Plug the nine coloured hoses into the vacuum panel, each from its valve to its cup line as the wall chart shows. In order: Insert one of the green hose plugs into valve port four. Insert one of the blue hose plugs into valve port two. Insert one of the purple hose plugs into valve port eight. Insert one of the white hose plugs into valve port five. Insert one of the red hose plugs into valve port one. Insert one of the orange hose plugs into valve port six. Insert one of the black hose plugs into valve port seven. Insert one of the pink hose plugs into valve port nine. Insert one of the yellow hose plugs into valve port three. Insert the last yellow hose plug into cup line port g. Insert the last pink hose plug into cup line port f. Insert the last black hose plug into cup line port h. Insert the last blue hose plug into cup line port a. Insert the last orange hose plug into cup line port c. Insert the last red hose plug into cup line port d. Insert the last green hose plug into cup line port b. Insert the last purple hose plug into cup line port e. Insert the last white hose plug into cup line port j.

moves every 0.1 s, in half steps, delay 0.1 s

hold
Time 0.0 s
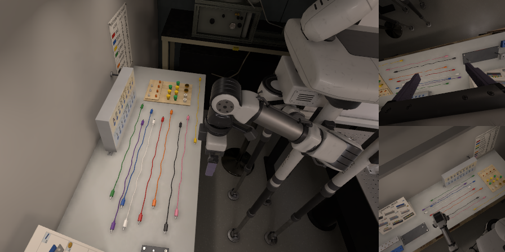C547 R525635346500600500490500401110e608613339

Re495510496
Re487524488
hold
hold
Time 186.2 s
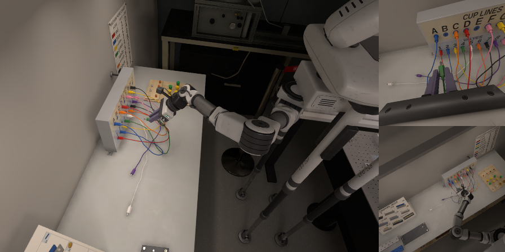C547 R465685434429570504505500600014e556622359

R398514532e442528552
R405540520
R420556510499500502500
R439556505
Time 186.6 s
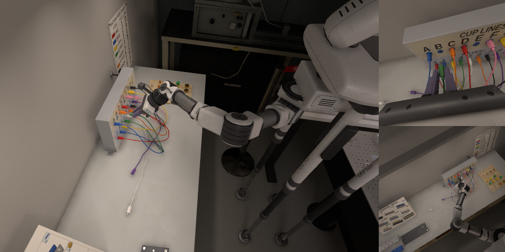C547 R446692439429571505507500600014e544630369

R458540502
R476520501
R487508499
hold
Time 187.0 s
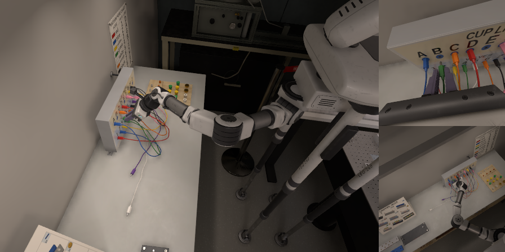C547 R439697440429570505507500600014e541634372

hold
hold
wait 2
R492498499
R483498499500502500500
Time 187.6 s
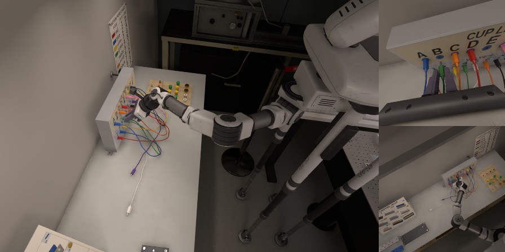C547 R439697440429570505507500600014e541635372

R480498501
R482500501
R482500501
R481500503
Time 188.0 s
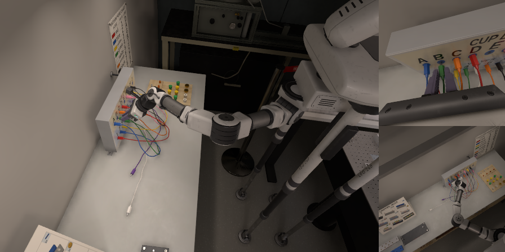C547 R435697440429570505508500600014e540635374

R478500502
R476500501
R476500501
hold
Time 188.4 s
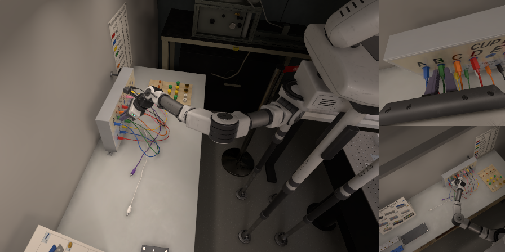C547 R433697441430571505508500600014e538636376

R485500500
R487500501
R494500500
R503500499e504492495
R503500497
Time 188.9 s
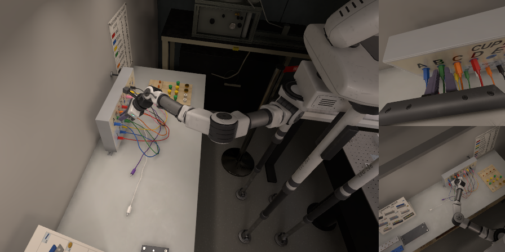C547 R433697441430571505508500600014e538636376

hold
hold
R500498500
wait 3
R503500499500500500510
hold
hold
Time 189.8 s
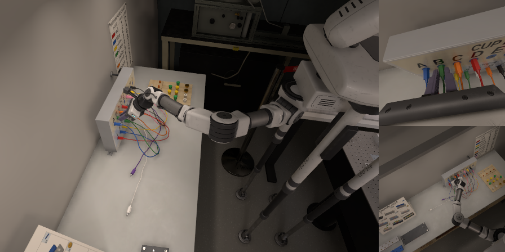C547 R433697441429570506508500600014e538636376

hold
R500498500
hold
R505492498
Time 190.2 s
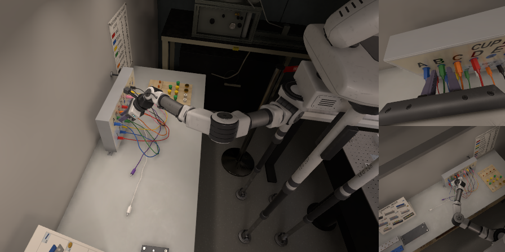C547 R433697440429570505508500600024e538635376

R523474492500498500500
R540458477500492500509
R556452454500482500500
R563462431500472500500
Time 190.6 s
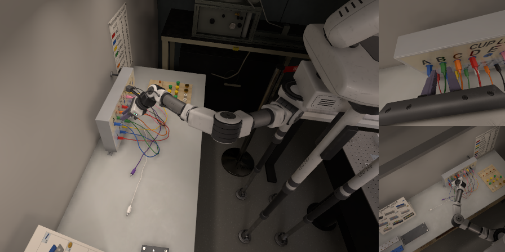C547 R437692438429570504506500600024e541632373

R563480416500464500500
R557494409501460498500e539474462
R551504408501460498500e534478471
R543514412500460500500
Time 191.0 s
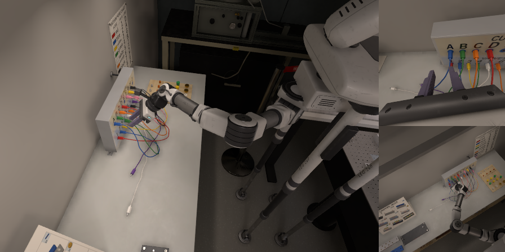C547 R450687422430570488483500598033e550625364

R532530416500460500500
R517548421500460500500
R500568431499460497500
R486580440499460497500
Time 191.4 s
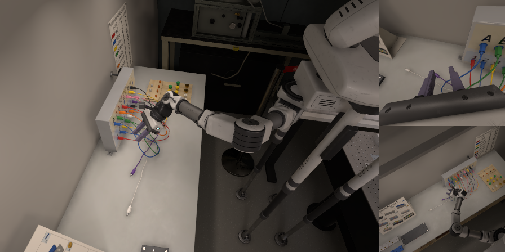C547 R457693405436570469456499590033e553626360

R478592448500462500500
R478598454499464502500
R483600463500472500500e467564528
R486594475498482499500e474554526
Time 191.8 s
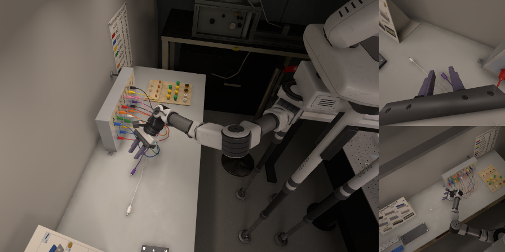C547 R453711393447571453433499574033e546638364

R493576486
R497554497500498500500
R501526498
hold
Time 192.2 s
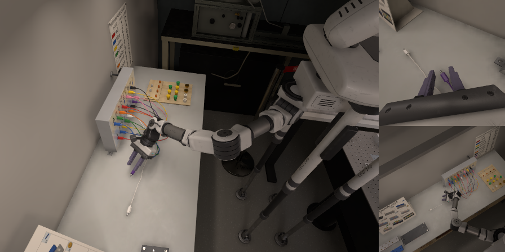C547 R451727390452571448427500568033e543648368

hold
hold
hold
R501512503500502500500
R502526505500506500500
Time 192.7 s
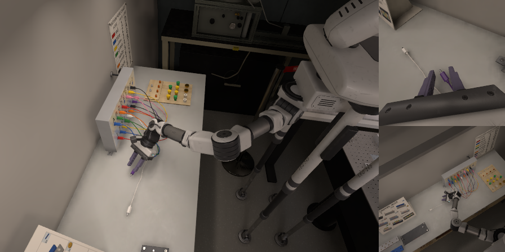C547 R451728390452571448427500568033e543649367

R501536503
R500536500
R500530500
R502520501
